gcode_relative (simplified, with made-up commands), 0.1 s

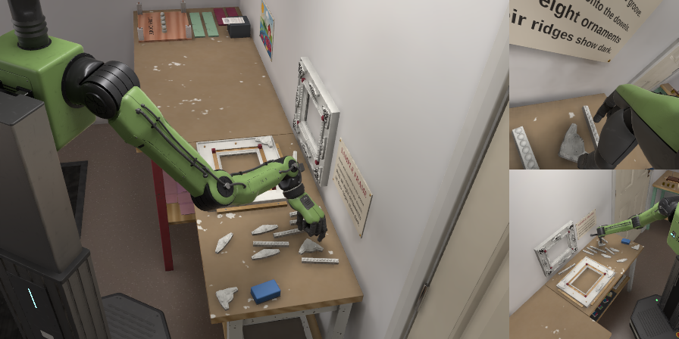R 350 -625 70, -5 -5 -100, -32 -95 7, 36, tips 15 11 124, 15 82 125, 6 44 74, -10 41 66. Base. Camera -670 -849 1171, 71 29 -64, 40 -91 3

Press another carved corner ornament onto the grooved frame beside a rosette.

G91 G1 X0.0 Y0.0 Z0.0 A0.0 B0.0 C0.0 S36.3
M100 (base) 0.1 0.0 0.1
